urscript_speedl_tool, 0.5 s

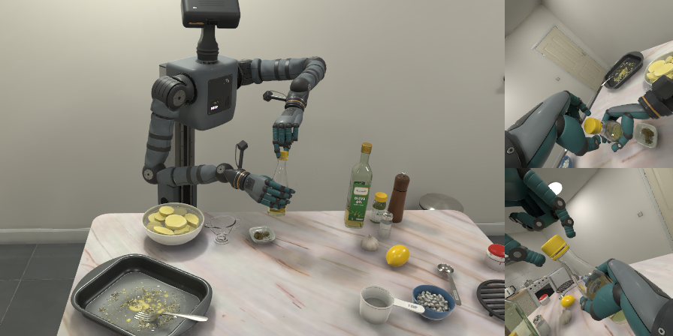R 153 720 1297, 97 26 -2, 7 -33 -94, 12, tips 15 30 123, 20 61 124, 5 54 121, -13 64 119, -28 75 109. L 123 607 1329, 5 94 -35, 44 29 85, 27, tips 15 -18 124, 15 -75 126, 7 -43 74, -10 -40 66, -21 -39 59. Camera 889, 3 45 89, 100 -6 0

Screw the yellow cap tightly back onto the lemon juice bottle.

speedl(in_tool([-0.001, 0.001, 0.000, 0.00, 0.00, 0.00]), a=5) # right
rq_move(255) # right
set_thumb([0.000, 0.000, 0.000]) # right
set_index([0.000, 0.000, 0.000]) # right
set_middle([0.000, 0.000, 0.000]) # right
set_ring([0.000, 0.000, 0.000]) # right
set_little([0.000, 0.000, 0.000]) # right
speedl(in_tool([0.002, 0.000, 0.001, 0.00, 0.01, -1.02]), a=5) # left
rq_move(184) # left
set_thumb([0.000, 0.000, 0.000]) # left
set_index([0.000, 0.000, 0.000]) # left
set_middle([0.000, 0.000, 0.000]) # left
set_ring([0.000, 0.000, 0.000]) # left
set_little([0.000, 0.000, 0.000]) # left
